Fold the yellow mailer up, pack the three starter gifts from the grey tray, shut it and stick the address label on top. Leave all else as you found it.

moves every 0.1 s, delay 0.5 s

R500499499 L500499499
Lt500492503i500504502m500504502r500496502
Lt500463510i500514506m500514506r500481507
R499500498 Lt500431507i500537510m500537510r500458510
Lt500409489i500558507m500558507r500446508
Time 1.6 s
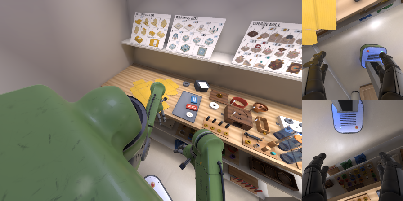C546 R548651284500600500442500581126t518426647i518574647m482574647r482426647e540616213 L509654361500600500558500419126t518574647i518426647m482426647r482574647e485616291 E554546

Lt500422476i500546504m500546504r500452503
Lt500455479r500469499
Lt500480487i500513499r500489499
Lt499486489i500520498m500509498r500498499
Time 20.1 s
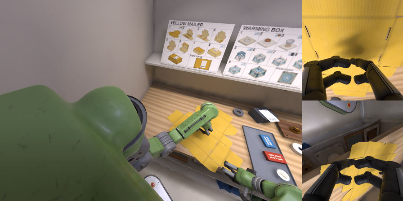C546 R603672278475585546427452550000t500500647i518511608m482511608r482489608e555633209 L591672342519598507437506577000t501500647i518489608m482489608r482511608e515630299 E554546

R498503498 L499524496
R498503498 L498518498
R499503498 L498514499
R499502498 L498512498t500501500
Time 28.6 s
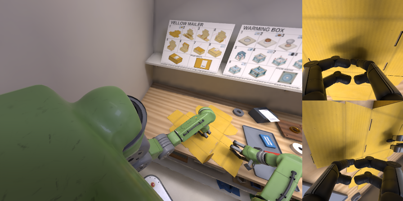C546 R633673306482585550438451561000t500500647i518511608m482511608r482489608e582622230 L592680341520598508437506577000t500500646i518489608m482489608r482511608e514633298 E554546

Lt503508504
hold
Lt503509504
hold
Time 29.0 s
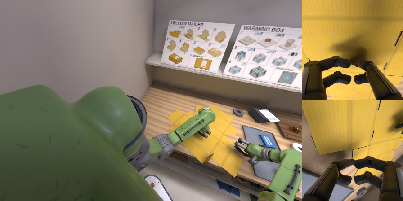C546 R643674310485585550440452564000t500500647i518511608m482511608r482489608e589616234 L591680341520598508437506577000t500499647i518489608m482489608r482511608e514633298 E554546

R499501501
Lt502508505
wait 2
R505508505
R509516509
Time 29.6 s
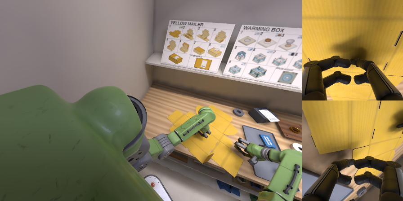C546 R643675310486585551440452564000t500500647i518511608m482511608r482489608e589617234 L592680341520598508437506577000t500500646i518489608m482489608r482511608e514633298 E554546

R506517508
R500514505 Lt503508504
R496508504
R495503506
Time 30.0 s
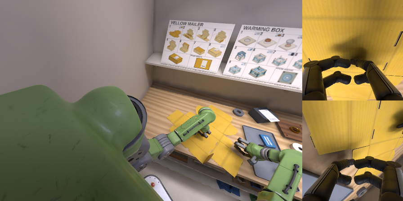C546 R643675310486585551440452564000t500500647i518511608m482511608r482489608e589617234 L592680341520598508437506577000t500500647i518489608m482489608r482511608e514633298 E554546

R494502507
R494501507
R495496506
R496491505 Lt503506504
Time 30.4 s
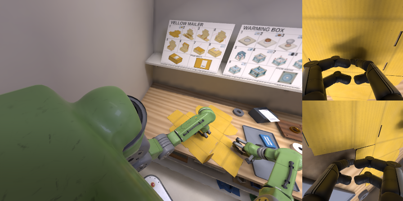C546 R644681313486585550440452564000t500500647i518511608m482511608r482489608e592614237 L591680341520598508437506577000t500499647i518489608m482489608r482511608e514633298 E554546

R497487505
R496485506t501506498
R496485507 Lt502506504
R495486508t501509497
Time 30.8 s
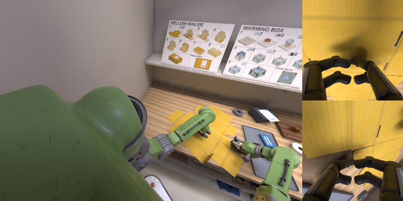C546 R643681315486585551440452564000t500499647i518511608m482511608r482489608e591615238 L592680341520598508437506577000t500501647i518489608m482489608r482511608e514633298 E554546

R493488508t501510496
R492489509t501511496
R493494508t502512495
R495500506t502512495 Lt503506504
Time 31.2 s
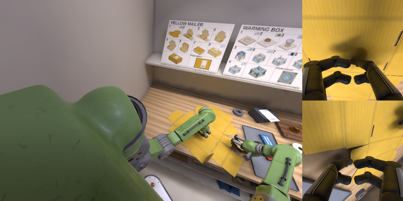C546 R642676316486585550440453564002t500493649i518511608m482511608r482489608e590614238 L592680341520598508437506577000t500500646i518489608m482489608r482511608e514633298 E554546

R496504504500500501500
hold
hold
hold
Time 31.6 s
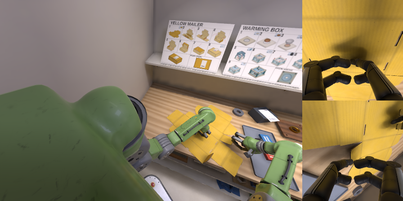C546 R640670318487585550440453564000t499496648i518511608m482511608r482489608e588614239 L591680341520598508437506577000t500500647i518489608m482489608r482511608e513633298 E554546

hold
Rt502498502
R497505500t502497503
R502502494t501496503
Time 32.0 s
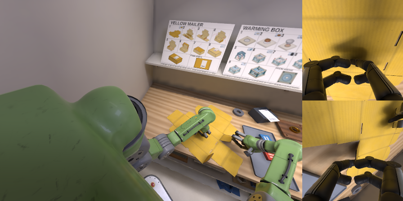C546 R640669319487585551440452564000t500507643i518511608m482511608r482489608e588613239 L592680341520598508437506577000t500499646i518489608m482489608r482511608e514633298 E554546

R508502488t501494504
R510510488t500493503
R509520490t499495502
R507527492t499498500 Lt503509505
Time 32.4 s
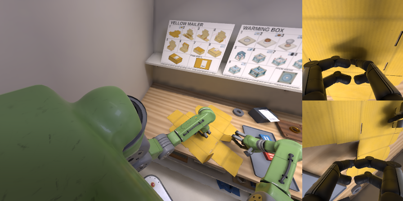C546 R640669319487585551440452564000t500508642i518511608m482511608r482489608e588613239 L592680341520598508437506577000t500499646i518489608m482489608r482511608e514633298 E554546

R505526495
R495517506
R485504518
R483489521
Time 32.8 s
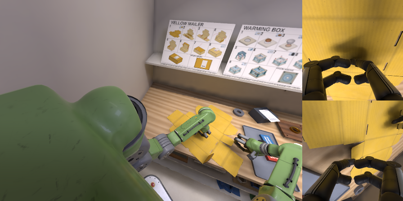C546 R643672315486585551440452564000t501501647i518511608m482511608r482489608e590613237 L592680341520598508437507577000t500498646i518489608m482489608r482511608e514633298 E554546

R485478518 Lt503509505
R485476517
R484479519
R481487522t500501500
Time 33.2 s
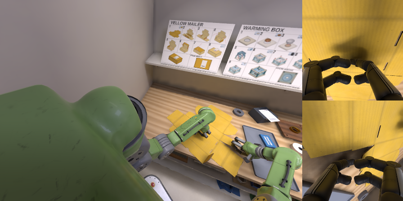C546 R642681315486585551440452564000t500500646i518511608m482511608r482489608e591614238 L591680341520598508437506577000t500499646i518489608m482489608r482511608e513633298 E554546

R479494524
R479503525t500502500
R480511524 Lt503510505
R483519520t500503499
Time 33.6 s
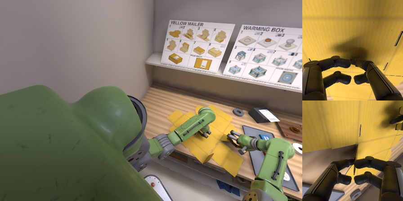C546 R635672324487585551440452565000t500499647i518511608m482511608r482489608e586614241 L592680341520598508437507577000t500499646i518489608m482489608r482511608e514633298 E554546

R486523515
R492516509
hold
hold
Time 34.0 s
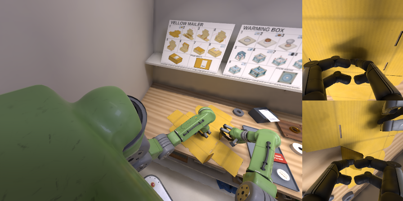C546 R626672335486585550440452564000t500499647i518511608m482511608r482489608e583613247 L592680341520598508437507577000t500499646i518489608m482489608r482511608e514633298 E554546

Lt502510505
Rt500499500
hold
R500494498499499500500t500498501 L498502499
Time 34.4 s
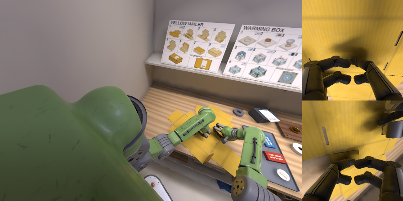C546 R623678339486585550440452564000t500502646i518511608m482511608r482489608e582612249 L592680341520598508437507577000t500499646i518489608m482489608r482511608e514633298 E554546

R500483495498497500500 L498485500
R498474492497495499500t500498501 L495472507497500499500
R493471491495494498500 L491469517495500495500t500499499
R487473493492492497500 L484477526492500491500t498493496
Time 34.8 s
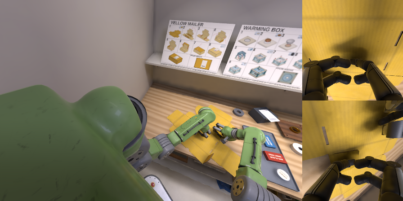C546 R623678339486585551440452564000t500502646i518511608m482511608r482489608e582613249 L592680341520598508437507577000t500499646i518489608m482489608r482511608e514633298 E554546

R481475495490489496500 L480485534489501489500t498492496
R476484497488492495500t500501500 L478491540487501488500
R473495498489499492500 L478492542487501487500
R470505497490505490500 L480494541489500488500
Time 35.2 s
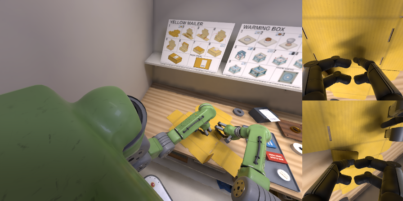C546 R621671336485587547437455563000t500500647i518511608m482511608r482489608e580612248 L589673342521598505437510577004t502508651i518489608m482489608r482511608e513631298 E554546

R467510496491509489500 L484498540491500491500
R468513497492510490500 L490503539494500494500
R473517498494508491500 L496510539498500497500
R482522498496506494500 L501515540
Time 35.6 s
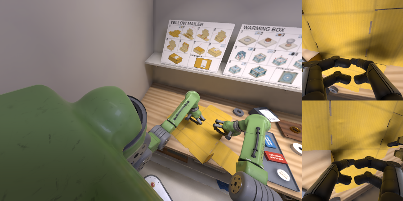C546 R614663334487594532427469561000t500500647i518511608m482511608r482489608e578608251 L583667357537592489441532574000t500500647i518489608m482489608r482511608e509628307 E554546

R491530498498503497500 L502516540
R497529498 L502512531
R498522498 L501506514
R498515497
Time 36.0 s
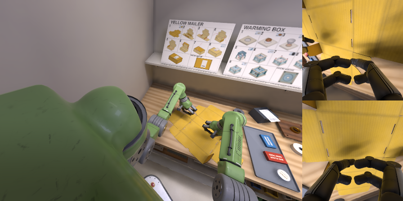C546 R602667333505598521432488573000t500500647i518511608m482511608r482489608e566613250 L577667375547585477447548569000t500500647i518489608m482489608r482511608e508624321 E554546

R498514496
R498516496t501498501
R497517497t501496502
L501501501
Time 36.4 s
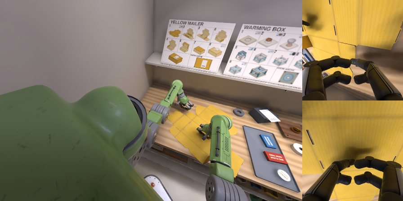C546 R598679332510598518435493575000t500500647i518511608m482511608r482489608e561617250 L578673389548585477447549569000t500500647i518489608m482489608r482511608e511615334 E554546

Rt501493504
Rt501492504
Rt501491504
Rt501490505
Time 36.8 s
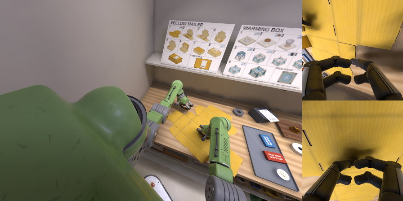C546 R599681334511597520435492575000t500505645i518511608m482511608r482489608e561619251 L578673390548585478447548570000t500500647i518489608m482489608r482511608e512615336 E554546

Rt501491505
hold
Rt501491505 L501501501
hold
Rt501490506 L501501501
hold
